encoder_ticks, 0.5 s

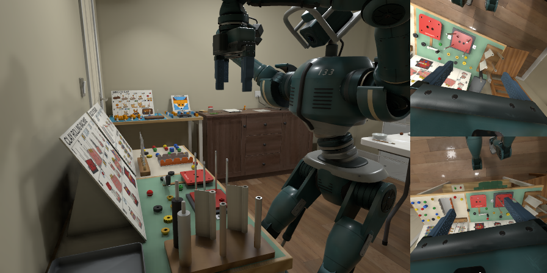R joints 142 45 -102 115 -46 98 -110, 309 -161 371, 1 0 -100, 0 100 0, 110. L joints 127 21 -106 76 -57 97 -128, 482 100 356, 1 0 -100, 0 100 0, 110. Torso joints 365. Base. Camera 816 633 372, -43 -88 -22, -90 44 -1
3664,2559,892,3360,1521,3165,793,110,3491,2289,846,2913,1402,3154,595,110,365,0,0,2048

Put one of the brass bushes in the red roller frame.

3668,2559,894,3364,1525,3165,798,110,3495,2294,847,2922,1403,3154,600,110,365,79,-9,1947
